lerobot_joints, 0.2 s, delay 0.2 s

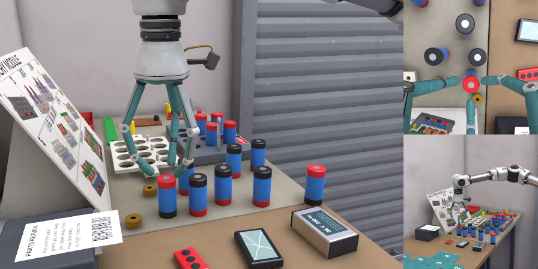R joints 115 9 -111 66 114 -81 -18, 728 -15 90, 0 0 -100, 34 94 0, 40, tips 0 -27 199, 23 13 199, -23 13 199. Torso joints 249. Base. Camera 739 512 320, -13 -94 -31, -99 13 -1
{"j1.pos": 115.4, "j2.pos": 8.7, "j3.pos": -111.2, "j4.pos": 65.6, "j5.pos": 113.5, "j6.pos": -81.5, "j7.pos": -18.2, "grip.pos": 23, "thumb_x.pos": 0.0, "thumb_y.pos": -26.9, "thumb_z.pos": 199.2, "index_x.pos": 22.6, "index_y.pos": 12.9, "index_z.pos": 199.0, "middle_x.pos": -22.6, "middle_y.pos": 13.0, "middle_z.pos": 199.1, "t1.pos": 249.4, "forward.pos": 0.0, "left.pos": 0.0, "turn_left.pos": 0.0}

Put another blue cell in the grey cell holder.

{"j1.pos": 114.3, "j2.pos": 9.0, "j3.pos": -111.5, "j4.pos": 66.3, "j5.pos": 112.7, "j6.pos": -80.3, "j7.pos": -17.8, "grip.pos": 23, "thumb_x.pos": 0.0, "thumb_y.pos": -26.4, "thumb_z.pos": 199.3, "index_x.pos": 22.7, "index_y.pos": 12.9, "index_z.pos": 199.0, "middle_x.pos": -22.7, "middle_y.pos": 12.9, "middle_z.pos": 199.0, "t1.pos": 249.4, "forward.pos": 0.0, "left.pos": 0.0, "turn_left.pos": 0.0}
